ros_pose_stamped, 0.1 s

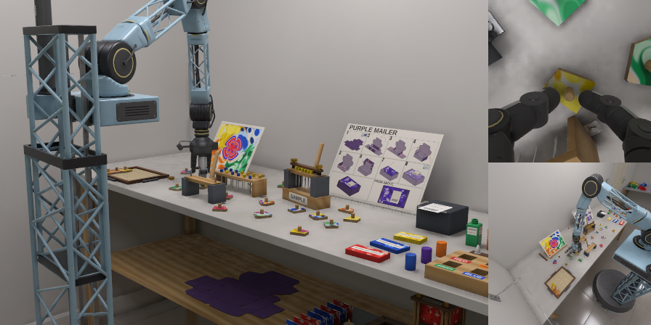R 565 222 36, 0 0 -100, 50 87 0, 20, tips 0 -23 176, 30 124 157, 0 20 178, -30 125 157. Camera -823 -1824 583, 61 77 -19, 79 -62 0
pose: {position: {x: 0.5647, y: 0.2217, z: 0.0362}, orientation: {x: 0.260, y: 0.966, z: 0.000, w: 0.001}}
gripper: {position: 0.0196}
thumb: {thumb_x: 0.0000, thumb_y: -0.0227, thumb_z: 0.1759}
index: {index_x: 0.0303, index_y: 0.1244, index_z: 0.1569}
middle: {middle_x: 0.0000, middle_y: 0.0203, middle_z: 0.1780}
ring: {ring_x: -0.0303, ring_y: 0.1249, ring_z: 0.1566}

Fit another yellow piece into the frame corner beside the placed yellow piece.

pose: {position: {x: 0.5648, y: 0.2218, z: 0.0320}, orientation: {x: 0.260, y: 0.966, z: 0.000, w: 0.002}}
gripper: {position: 0.0105}
thumb: {thumb_x: 0.0000, thumb_y: -0.0177, thumb_z: 0.1759}
index: {index_x: 0.0303, index_y: 0.1245, index_z: 0.1568}
middle: {middle_x: 0.0000, middle_y: 0.0153, middle_z: 0.1780}
ring: {ring_x: -0.0303, ring_y: 0.1249, ring_z: 0.1565}
